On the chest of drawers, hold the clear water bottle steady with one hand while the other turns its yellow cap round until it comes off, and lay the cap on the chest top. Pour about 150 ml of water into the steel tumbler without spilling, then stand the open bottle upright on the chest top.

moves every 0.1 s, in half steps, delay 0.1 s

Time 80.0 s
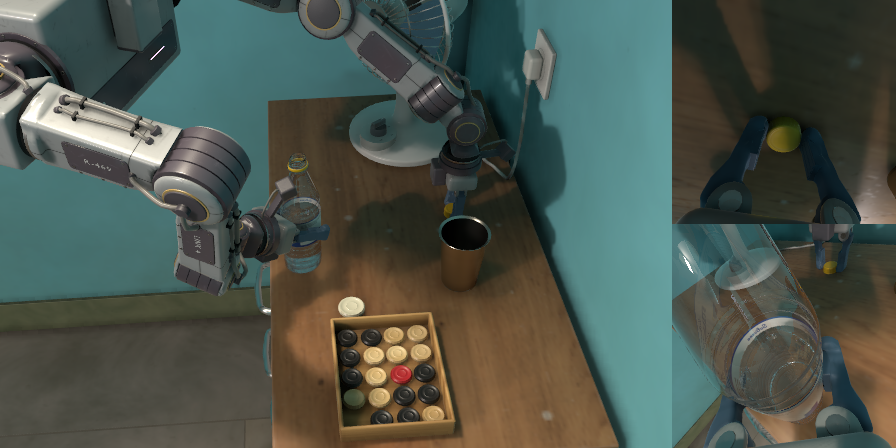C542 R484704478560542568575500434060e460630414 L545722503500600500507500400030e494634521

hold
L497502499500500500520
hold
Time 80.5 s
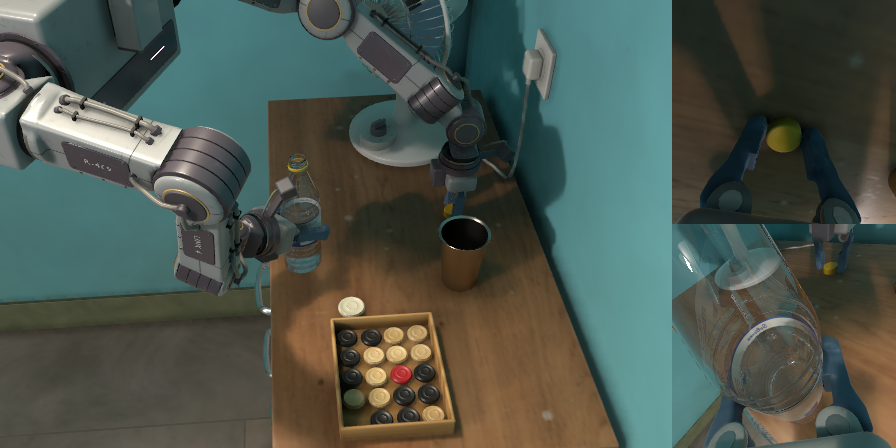C542 R484704478560542568575500434060e460630414 L545722503500600500507500400039e494634521

hold
hold
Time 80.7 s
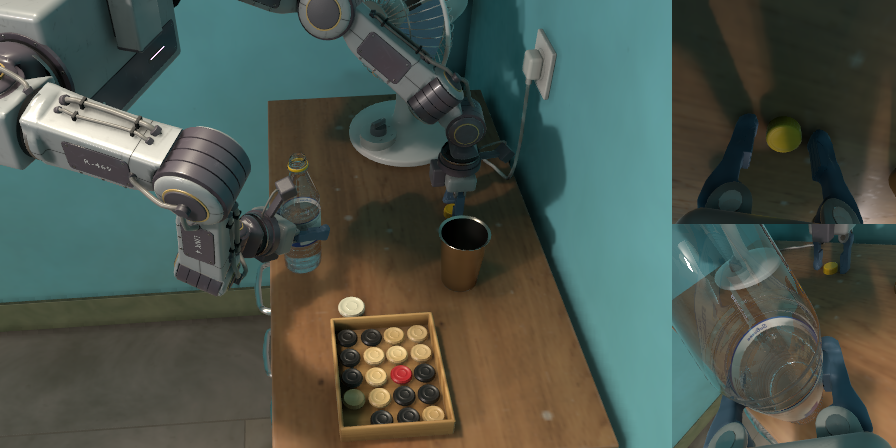C542 R484704478560542568575500434060e460630414 L545722503500600500507500400050e494634521

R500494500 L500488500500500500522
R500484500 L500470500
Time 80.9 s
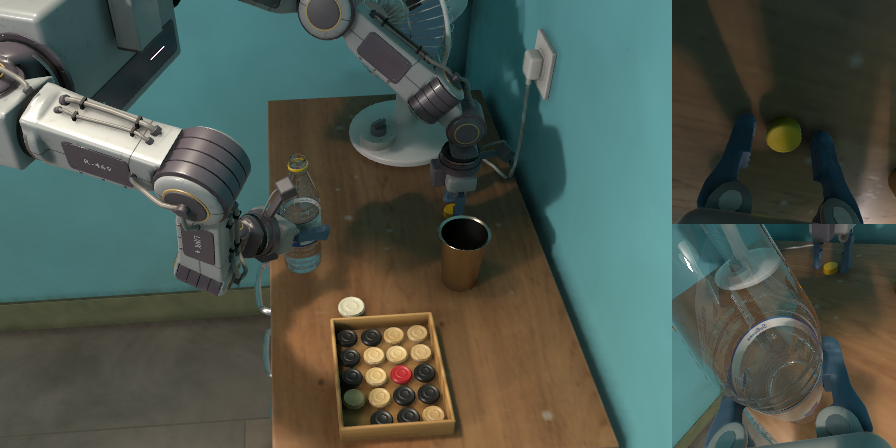C542 R484704478560542568575500434060e460630414 L545722503500600500507500400054e494634521

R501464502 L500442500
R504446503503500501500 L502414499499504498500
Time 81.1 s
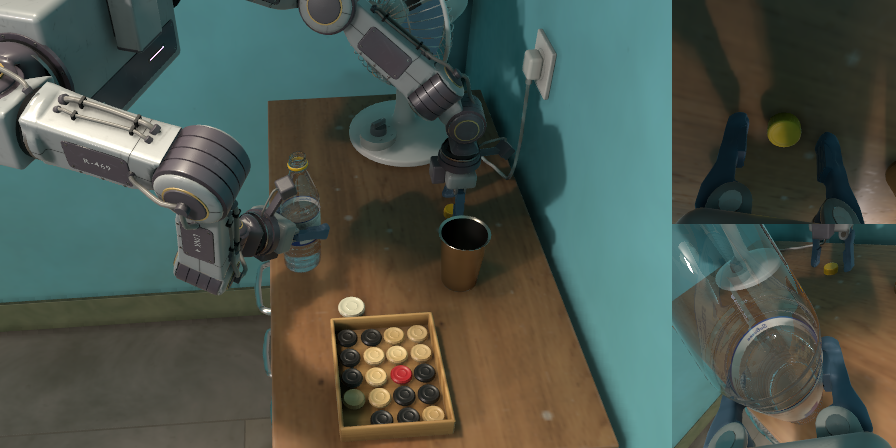C542 R484701478559542568575500434062e460628414 L545716503500600500507500400072e495629522

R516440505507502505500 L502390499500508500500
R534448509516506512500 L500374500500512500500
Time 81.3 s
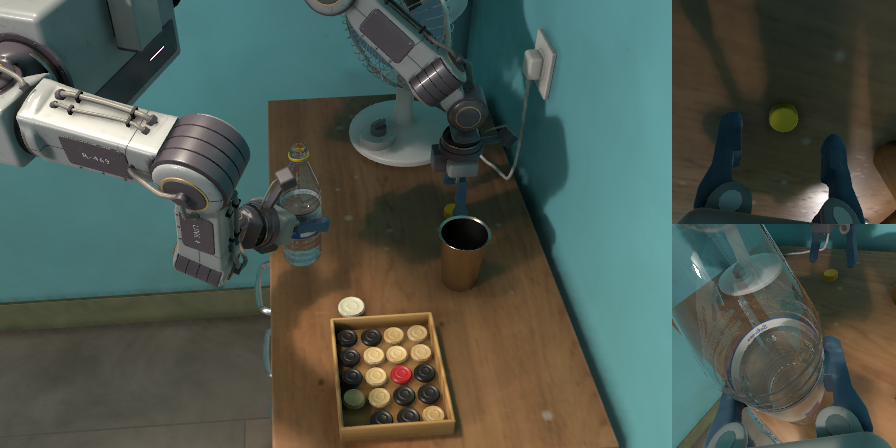C542 R484697479559542569575501434064e460623414 L545710503501600500505500400072e496621523

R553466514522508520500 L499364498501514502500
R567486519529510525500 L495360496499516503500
